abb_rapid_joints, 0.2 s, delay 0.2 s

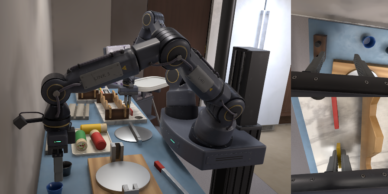R joints 57 26 -7 109 -14 27 -144, 235 -539 47, 0 -1 -100, 100 5 0, 7. L joints 7 50 -3 57 -19 70 0, 613 320 172, 0 0 -100, 5 -100 0, 69. Torso joints 574. Base. Camera 592 1028 590, -27 -92 -29, -96 27 6
T_ROB_R: MoveAbsJ [56.9,26.3,-6.7,108.9,-13.6,27.2,-144.1], vmax, fine, tool0;
T_ROB_R: g_MoveTo 7.0;
T_ROB_L: MoveAbsJ [6.9,49.8,-3.0,57.4,-18.6,70.4,-0.2], vmax, fine, tool0;
T_ROB_L: g_MoveTo 69.1;
Set_torso [574.1];
Set_base [0.0,0.0,0.0];

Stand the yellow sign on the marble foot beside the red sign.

T_ROB_R: MoveAbsJ [57.2,27.2,-6.6,108.7,-13.6,26.4,-144.1], vmax, fine, tool0;
T_ROB_R: g_MoveTo 0.0;
Set_base [0.1,-0.2,0.0];
